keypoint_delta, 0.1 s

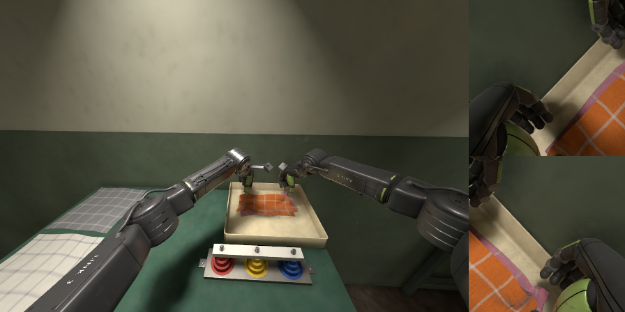R 226 433 555, -1 100 1, -20 -1 98, 41, tips 15 19 124, 21 75 125, 4 75 125, -12 75 122, -28 77 109. L 60 435 563, 1 100 0, -29 1 -96, 41, tips 15 -19 124, 21 -75 125, 4 -74 125, -12 -75 121, -28 -77 109. Base. Camera 1307, 0 44 90, 100 0 0

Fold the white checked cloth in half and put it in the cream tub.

R500485499501501496499501505t500500500i500501500m500499500r500501500 L500485499499501496502501505t500500500i500500500m500500500r500501500l500500500 B500500500
